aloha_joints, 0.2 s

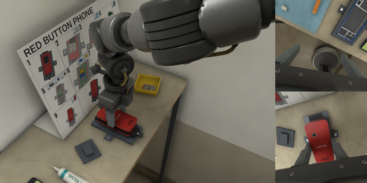R joints 72 -22 109 67 60 -6 -122, 560 -283 57, 0 0 -100, -24 -97 0, 53. L joints 28 -6 8 80 -28 -109 22, 571 225 117, 0 0 -100, 0 -100 0, 110. Torso joints 945. Base. Camera 386 209 654, 17 -71 -69, -96 -26 4
[0.486, -0.100, 0.147, 1.400, -0.490, -1.909, 0.382, 1.00, 1.260, -0.384, 1.898, 1.168, 1.051, -0.101, -2.135, 0.48, 0.945, 0.000, 0.000, 0.000]

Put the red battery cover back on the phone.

[0.486, -0.100, 0.147, 1.400, -0.490, -1.909, 0.382, 1.00, 1.244, -0.388, 1.895, 1.156, 1.030, -0.100, -2.127, 0.40, 0.945, 0.000, 0.000, 0.000]
